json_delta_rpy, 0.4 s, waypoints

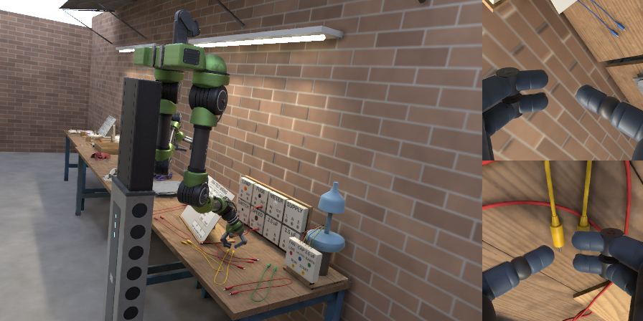R 388 -72 36, 11 13 -99, -77 64 0, 15, tips 0 -16 129, 12 16 130, -12 16 130. L 361 505 419, 75 -1 -66, -48 69 -55, 24, tips 0 21 130, 12 -20 131, -12 -20 131. Base. Camera -567 -1488 808, 54 82 -19, 84 -52 13

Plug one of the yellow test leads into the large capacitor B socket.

{"right": {"position": {"x": 6.4, "y": -6.1, "z": -23.6}, "rotation": {"roll": -0.1, "pitch": 0.0, "yaw": 0.5}, "grip": 0.13, "thumb": {"thumb_x": 0.0, "thumb_y": -1.8, "thumb_z": 1.2}, "index": {"index_x": 0.0, "index_y": 0.7, "index_z": 0.9}, "middle": {"middle_x": 0.0, "middle_y": 1.1, "middle_z": 1.0}}, "left": {"thumb": {"thumb_x": 0.0, "thumb_y": -0.1, "thumb_z": 0.1}, "index": {"index_x": 0.0, "index_y": -0.5, "index_z": 0.1}, "middle": {"middle_x": 0.0, "middle_y": 0.1, "middle_z": 0.1}}}
